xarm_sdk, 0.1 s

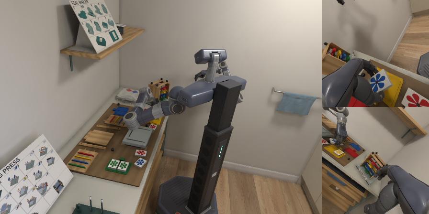R 402 -381 277, 18 19 -97, 69 68 26, 77, tips 15 1 124, 24 93 125, 6 93 125, -10 40 66, -22 39 60. L 414 96 100, 0 0 -100, -14 99 0, 45, tips 15 -16 124, 24 -76 125, 7 -76 125, -10 -43 56, -22 -41 51. Base. Camera -801 1122 1024, 66 -58 -48, -62 -78 9
right.set_servo_cartesian([402.0, -381.1, 277.0, 165.0, -0.3, 134.9])
right.set_gripper_position(684)
right.move_thumb(14.6, 0.6, 124.4)
right.move_index(23.8, 93.1, 125.2)
right.move_middle(6.2, 92.6, 124.9)
right.move_ring(-9.7, 40.2, 65.8)
right.move_little(-21.5, 39.1, 59.9)
left.set_servo_cartesian([414.1, 96.3, 99.9, -180.0, -0.3, -172.1])
left.set_gripper_position(402)
left.move_thumb(15.3, -16.0, 124.3)
left.move_index(23.7, -76.4, 125.4)
left.move_middle(6.5, -76.4, 124.8)
left.move_ring(-10.0, -43.0, 56.0)
left.move_little(-21.7, -41.2, 50.8)
base.move(0.0, 0.0, 0.0)

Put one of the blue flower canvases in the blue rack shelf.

right.set_servo_cartesian([402.1, -380.8, 277.2, 165.1, -0.2, 134.9])
right.move_thumb(14.7, 0.6, 124.4)
right.move_index(23.7, 92.4, 125.2)
right.move_middle(6.2, 92.5, 124.9)
right.move_ring(-9.8, 40.3, 65.1)
right.move_little(-21.2, 39.2, 59.1)
left.set_servo_cartesian([460.6, 127.0, 92.3, -180.1, 0.2, -165.6])
left.set_gripper_position(273)
left.move_thumb(16.1, -29.5, 122.3)
left.move_index(23.0, -69.6, 124.4)
left.move_middle(6.4, -69.7, 123.1)
left.move_ring(-10.1, -43.3, 55.8)
left.move_little(-21.4, -41.2, 50.8)
base.move(-0.1, 0.2, 0.0)
